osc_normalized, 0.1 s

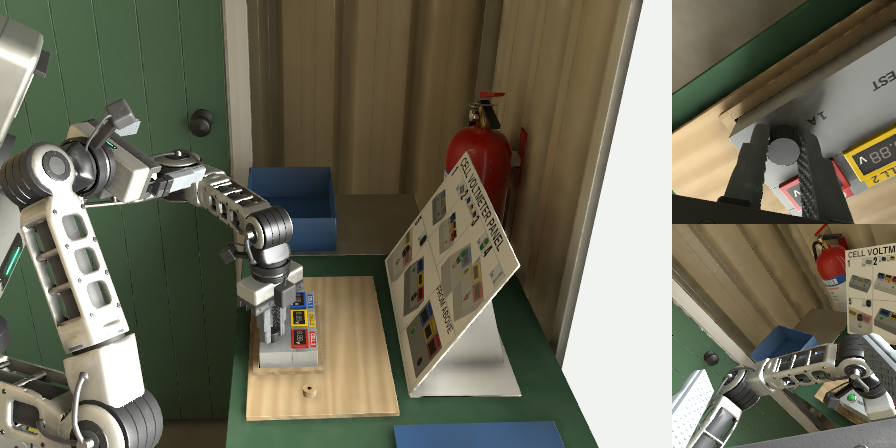R 356 -59 464, 55 80 -23, 73 -60 -32, 110. L 498 49 67, 0 0 -100, 75 66 0, 22. Camera 472 -994 880, 11 86 -50, 99 -12 2

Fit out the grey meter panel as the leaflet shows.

[0.000, 0.000, 0.000, 0.000, 0.000, 0.000, -1.00, -0.002, 0.000, 0.000, 0.001, -0.005, 0.003, 0.71]
